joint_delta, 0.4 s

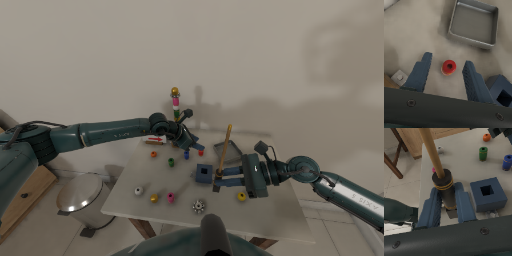R joints 35 55 -55 121 -74 42 -54, 354 -45 115, 1 91 -42, 100 -2 -1, 20. L joints 71 38 -88 97 -106 38 0, 533 33 71, 35 -61 -71, -86 -51 0, 46. Torso joints 313. Base. Camera 113 10 510, 76 9 -65, 12 -99 0

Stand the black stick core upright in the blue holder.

R508489500489502510493480 B500500500
